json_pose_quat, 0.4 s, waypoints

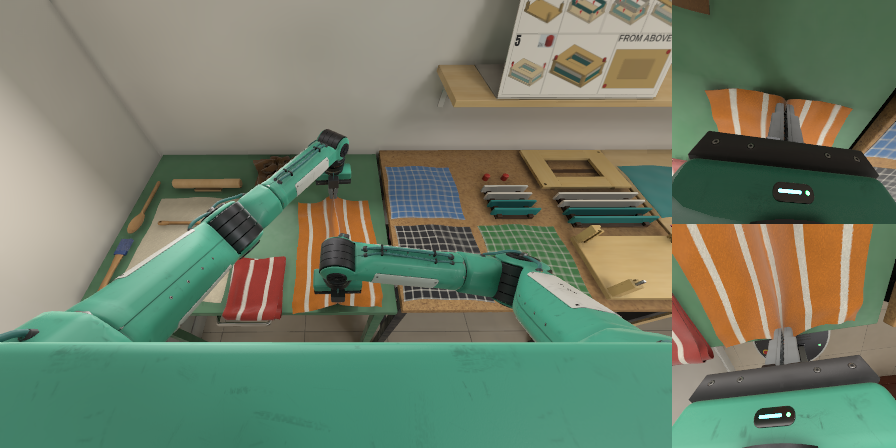R 363 -5 833, 0 0 -100, 2 -100 0, 3. L 720 9 831, 0 0 -100, 6 -100 0, 3. Base. Head 0 55. Camera 128 -1 1506, 57 0 -82, 0 -100 0
{"right": {"position": [0.363, -0.005, 0.833], "rotation": [0.002, 1.000, 0.009, -0.002], "gripper": 0.003}, "left": {"position": [0.720, 0.009, 0.831], "rotation": [0.001, -1.000, -0.030, 0.001], "gripper": 0.003}, "base": [0.000, 0.000, 0.000], "head": [0.000, 0.961]}

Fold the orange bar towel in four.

{"right": {"position": [0.364, -0.005, 0.875], "rotation": [0.003, 1.000, 0.010, -0.003], "gripper": 0.004}, "left": {"position": [0.720, 0.009, 0.874], "rotation": [0.001, -1.000, -0.030, 0.003], "gripper": 0.004}}
